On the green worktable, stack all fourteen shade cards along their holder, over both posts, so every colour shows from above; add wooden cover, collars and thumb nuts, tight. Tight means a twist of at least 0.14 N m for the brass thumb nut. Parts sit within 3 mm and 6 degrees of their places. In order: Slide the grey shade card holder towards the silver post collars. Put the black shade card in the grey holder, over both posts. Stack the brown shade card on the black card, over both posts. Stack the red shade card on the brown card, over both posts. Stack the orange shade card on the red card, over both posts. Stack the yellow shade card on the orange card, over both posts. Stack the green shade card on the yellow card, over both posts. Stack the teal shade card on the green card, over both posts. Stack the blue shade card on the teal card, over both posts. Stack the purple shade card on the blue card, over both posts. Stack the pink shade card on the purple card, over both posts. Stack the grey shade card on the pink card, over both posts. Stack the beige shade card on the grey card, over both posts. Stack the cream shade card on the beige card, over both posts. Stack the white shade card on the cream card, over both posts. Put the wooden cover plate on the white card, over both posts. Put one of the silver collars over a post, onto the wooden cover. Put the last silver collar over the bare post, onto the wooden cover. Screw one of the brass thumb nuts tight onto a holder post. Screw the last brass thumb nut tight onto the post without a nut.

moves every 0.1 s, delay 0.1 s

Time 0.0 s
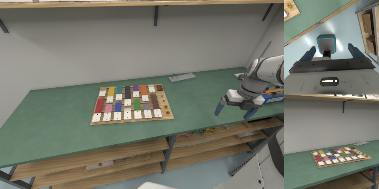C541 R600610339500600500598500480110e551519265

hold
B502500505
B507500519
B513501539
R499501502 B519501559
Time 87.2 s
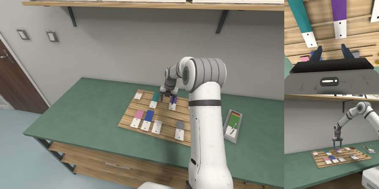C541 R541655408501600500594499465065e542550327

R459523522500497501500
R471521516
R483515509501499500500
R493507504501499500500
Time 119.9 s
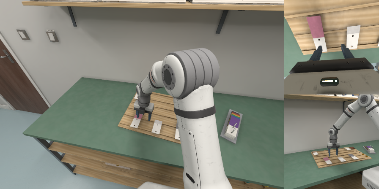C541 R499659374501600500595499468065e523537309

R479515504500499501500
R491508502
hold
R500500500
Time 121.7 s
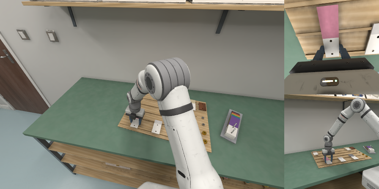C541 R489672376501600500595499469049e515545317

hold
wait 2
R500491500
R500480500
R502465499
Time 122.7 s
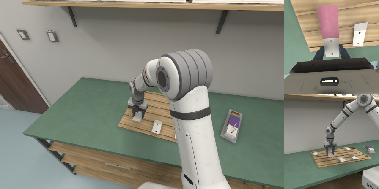C541 R496653375500600500594500467049e521536307

R561495492500504500500
R562500492500504500500
R563501492500505499500
R563501492500505499500
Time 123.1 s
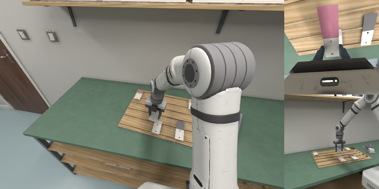C541 R522650371499600500592501460049e534531301

R563501491500505499500
R563501492500505499500
R563500492500505499500
R563501492499505499500
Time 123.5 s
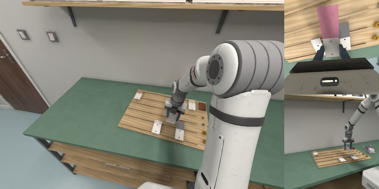C541 R549650368499600500589501454049e544529298

R563501492500505499500
R563501493500504499500
R564501493500504499500
R564501492500505499500
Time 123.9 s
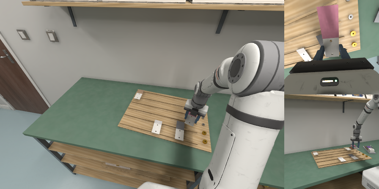C541 R576651364499600500585501448049e555529297

R564500493500505499500
R563500492500504499500
R563501493500504499500
R564501493500504499500
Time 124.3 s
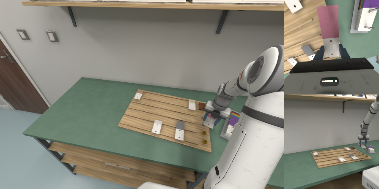C541 R603651361499600500581501442049e566531298

R563501493499504499500
R559502493500503499500
R552503494500503499500
R539503496
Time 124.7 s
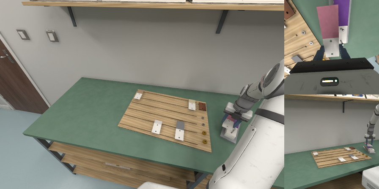C541 R629651357500600500578500438049e579536299

R525503497
R512502499
hold
hold
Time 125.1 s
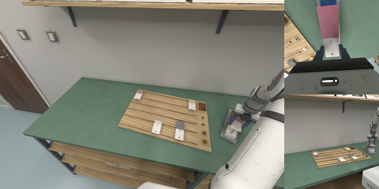C541 R638652357500600500578500437049e585540300

hold
R500501500
R499502500
R499503500
R500504500
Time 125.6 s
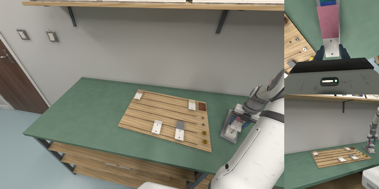C541 R638653357500600500578500437049e586540300

R500505499
R500505499
R500504500
R500504500
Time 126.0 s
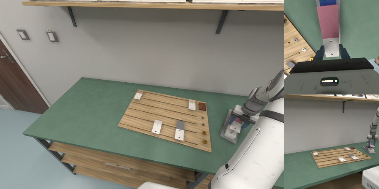C541 R638655356500600500578500437049e586541301

R500505500
R500505500
R500504500
R500504500
